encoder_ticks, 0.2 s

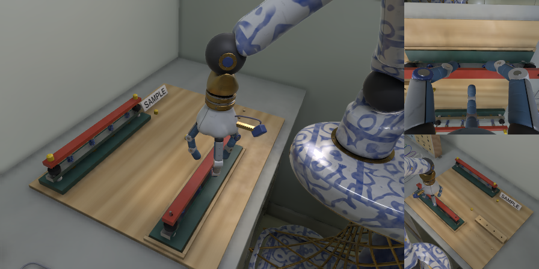R joints -62 24 -26 111 16 47 -33, 382 279 115, 0 2 -100, 49 87 2, 59, tips 0 -38 146, 33 19 146, -32 19 147. Torso joints 544. Base. Camera 217 749 564, 31 -73 -61, -90 -43 6
1343,2326,1750,3310,2227,2584,1667,59,0,-38,146,33,19,146,-32,19,147,544,0,0,2048

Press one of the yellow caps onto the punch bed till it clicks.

1342,2322,1749,3308,2224,2590,1669,59,0,-37,146,33,19,146,-32,19,147,544,0,0,2048
